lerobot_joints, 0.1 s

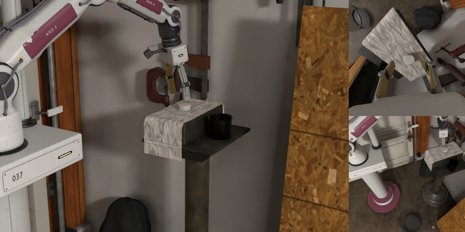R joints -78 52 64 0 53 15, 165 693 889, 4 20 -98, -89 45 5, 81. Camera 1176 -974 1416, -50 81 -30, 85 52 0
{"j1.pos": -78.2, "j2.pos": 51.6, "j3.pos": 63.9, "j4.pos": -0.2, "j5.pos": 53.0, "j6.pos": 15.3, "grip.pos": 56}

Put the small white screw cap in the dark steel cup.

{"j1.pos": -78.5, "j2.pos": 53.0, "j3.pos": 61.9, "j4.pos": -0.3, "j5.pos": 53.1, "j6.pos": 14.5, "grip.pos": 56}
